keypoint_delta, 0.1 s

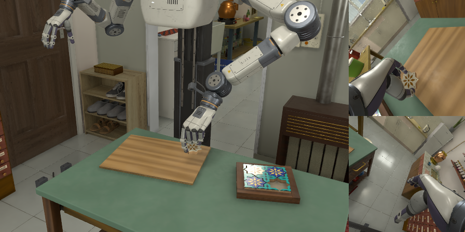R -468 303 1499, 0 100 0, -54 0 -84, 96, tips 15 -12 123, 21 106 124, 4 106 125, -13 107 122, -28 104 102. L 66 556 1067, 0 100 0, 70 0 72, 30, tips 15 -16 124, 15 -77 125, 7 -45 63, -10 -43 56, -22 -42 51. Base. Camera 631, 0 39 92, 100 -1 0

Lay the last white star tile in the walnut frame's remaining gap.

R500500500500499500500499500 L547499471489501490512501509t501483497i502517497m500500500r500500500l501500500
